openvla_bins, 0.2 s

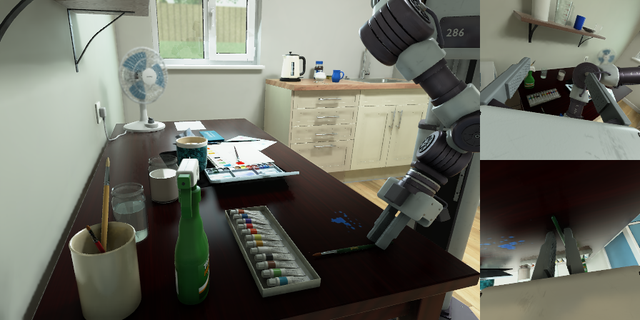R 277 175 643, -55 83 13, 27 32 -91, 16. L 389 -267 399, -95 -4 30, 29 -31 90, 104. Camera 371, 1 -95 -32

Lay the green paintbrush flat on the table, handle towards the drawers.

128 128 128 128 128 128 42 128 128 127 128 128 128 255
